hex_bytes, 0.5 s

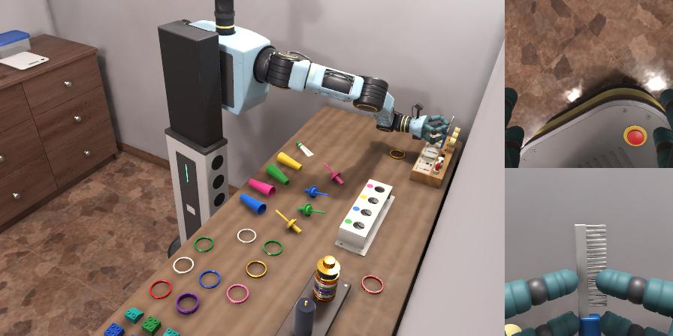R 689 740 1233, 84 -13 -53, -53 3 -85, 10, tips 19 -14 107, 19 12 107, -19 15 108, -19 -15 108. L -212 1235 1591, -22 97 10, 95 19 25, 112, tips 19 66 131, 19 -66 131, -19 -66 131, -19 66 131. Base. Camera 1665, 0 59 81, 100 0 0

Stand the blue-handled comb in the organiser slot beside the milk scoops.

7BA8067F6800800800E8B800800800800800800800800800800800800800800800800800800000800800800800800800800800800800800800800800800
